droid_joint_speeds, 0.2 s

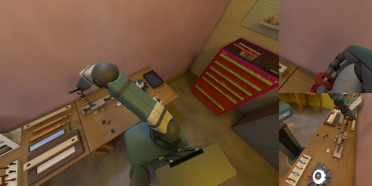R joints -40 51 86 1 35, 576 473 290, -9 38 -92, 98 22 0, 13, tips 17 26 106, 17 65 108, 7 43 68. Torso joints 780. Base. Camera 6 150 978, 50 -18 -84, -33 -94 0

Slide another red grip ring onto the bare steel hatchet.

[0.00, 0.10, -0.05, -0.02, -0.10, 0.89, 0.000, 0.000, 0.000, 0.000, 0.000, 0.000, 0.000, 0.000, 0.000, 0.000, 0.000, 0.000, 0.00]
